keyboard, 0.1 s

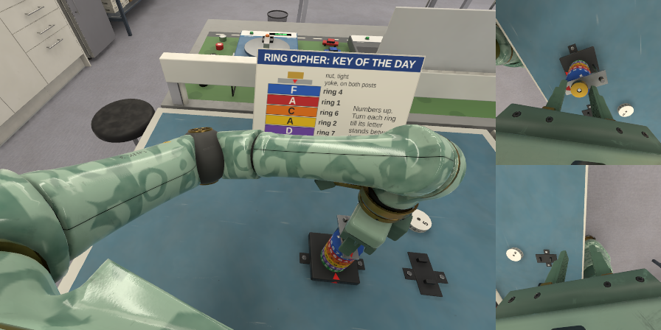R 500 370 -3, 1 100 -1, 13 -1 -99, 41. L 189 417 170, 0 100 -1, 61 1 79, 42. Base. Head 25 51. Camera 558, 0 77 63, 100 0 0

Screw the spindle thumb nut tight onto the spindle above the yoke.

L> q12 j1
